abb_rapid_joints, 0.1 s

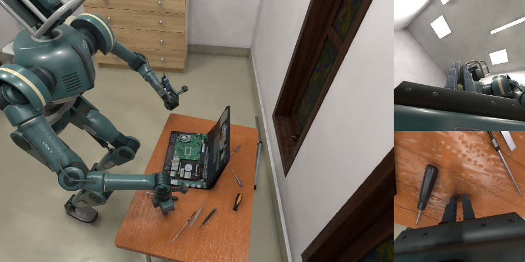R joints 39 19 -46 58 -140 81 -20, 522 -203 17, 0 0 -100, 70 -72 0, 14. L joints 15 42 -46 87 25 97 -90, 371 217 368, 0 -35 94, -81 55 20, 9. Torso joints 236. Base. Camera 766 -718 1069, -17 68 -71, 96 29 5
T_ROB_R: MoveAbsJ [39.4,18.6,-46.1,58.0,-140.3,80.6,-19.8], vmax, fine, tool0;
T_ROB_R: g_MoveTo 13.5;
T_ROB_L: MoveAbsJ [15.3,42.0,-46.1,86.9,24.8,97.3,-90.0], vmax, fine, tool0;
T_ROB_L: g_MoveTo 8.9;
Set_torso [235.8];
Set_base [0.0,0.0,0.0];

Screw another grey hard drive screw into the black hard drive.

T_ROB_R: MoveAbsJ [39.4,18.0,-46.4,56.1,-140.5,79.1,-20.3], vmax, fine, tool0;
T_ROB_L: MoveAbsJ [15.4,41.9,-46.1,86.8,24.8,97.3,-90.0], vmax, fine, tool0;
T_ROB_L: g_MoveTo 0.0;
Set_base [0.0,-0.1,0.0];
